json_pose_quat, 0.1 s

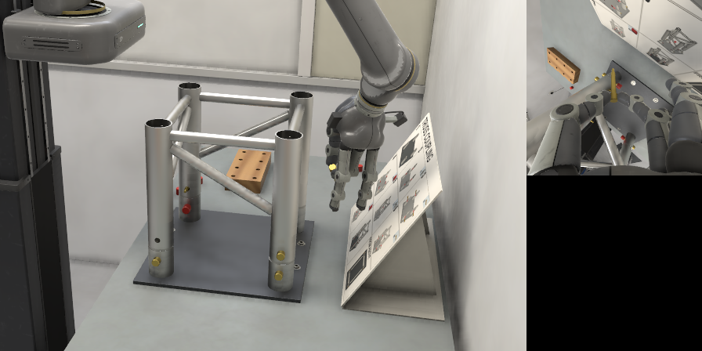R 601 13 197, -30 37 -88, 38 -80 -47, 9, tips 0 -18 175, 30 94 176, 0 14 177, -30 95 176. Base. Camera 629 -1359 775, -12 91 -41, 99 15 4
{"arm": {"position": [0.601, 0.013, 0.197], "rotation": [0.223, -0.942, -0.226, 0.106], "gripper": 0.009, "thumb": [0.000, -0.018, 0.175], "index": [0.030, 0.094, 0.176], "middle": [0.000, 0.014, 0.177], "ring": [-0.030, 0.095, 0.176]}, "base": [0.000, 0.000, 0.000]}

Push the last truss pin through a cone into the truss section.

{"arm": {"position": [0.602, -0.040, 0.204], "rotation": [0.243, -0.934, -0.250, 0.083], "gripper": 0.000, "thumb": [0.000, 0.004, 0.165], "middle": [0.000, -0.020, 0.159]}}
